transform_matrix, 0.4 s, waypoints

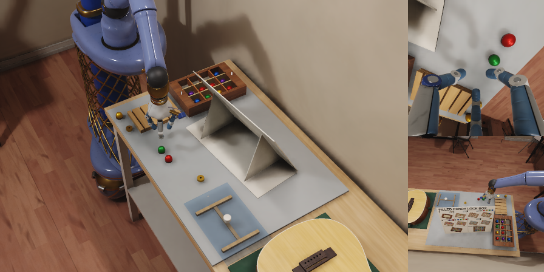R 578 -91 76, -1 0 -100, -1 -100 0, 43, tips 0 -30 147, 26 15 146, -26 15 146. Base. Camera 1757 -648 1441, -57 36 -73, 53 85 0
matrix: 1.000 -0.006 -0.010 0.578 -0.006 -1.000 -0.002 -0.091 -0.010 0.002 -1.000 0.076; gripper: 0.043; thumb: 0.000 -0.030 0.147; index: 0.026 0.015 0.146; middle: -0.026 0.015 0.146
base: 0.000 0.000 0.000

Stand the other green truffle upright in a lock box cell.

matrix: 1.000 -0.014 0.001 0.618 -0.014 -1.000 0.002 -0.119 0.001 -0.002 -1.000 0.067; gripper: 0.044
